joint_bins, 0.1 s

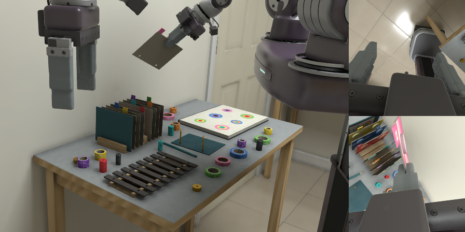R joints 46 10 32 126 -48 -36 -38, 394 -388 342, 70 -9 -70, 47 -69 56, 1. L joints 20 31 8 94 0 48 -20, 466 339 361, 0 0 -100, 0 -100 0, 94. Torso joints 881. Base. Camera 284 873 515, 6 -95 -32, -99 -8 6

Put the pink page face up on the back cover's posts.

140 137 130 124 106 119 119 0 128 128 128 128 128 128 128 255 128 128 128 128
